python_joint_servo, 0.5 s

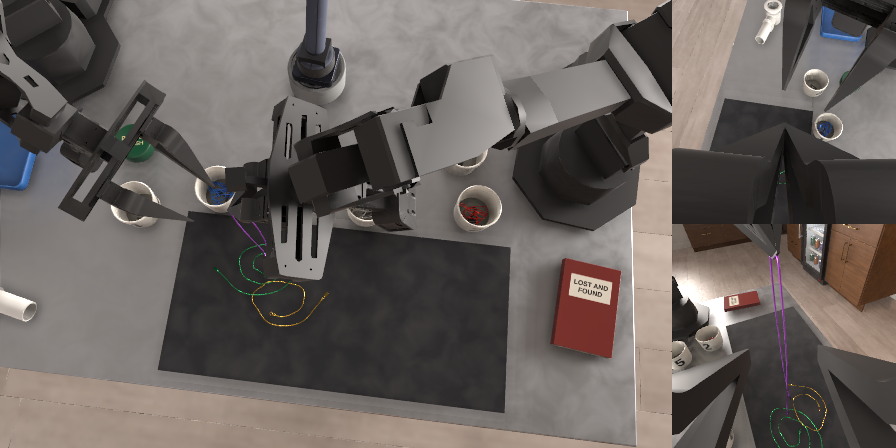R joints 48 -2 97 46 35 126, 334 -37 310, 21 86 -47, 97 -24 0, 41. L joints 51 13 55 17 76 154, 344 28 355, 13 -62 -77, -98 -22 1, 0. Camera 451 153 831, -23 -7 -97, -24 97 -1
right.servo_j([0.840, -0.040, 1.689, 0.803, 0.619, 2.196])
right.gripper.move(0.041)
left.servo_j([0.887, 0.235, 0.965, 0.304, 1.322, 2.696])
left.gripper.move(0.000)

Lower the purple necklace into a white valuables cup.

left.servo_j([0.910, 0.266, 0.921, 0.290, 1.318, 2.718])
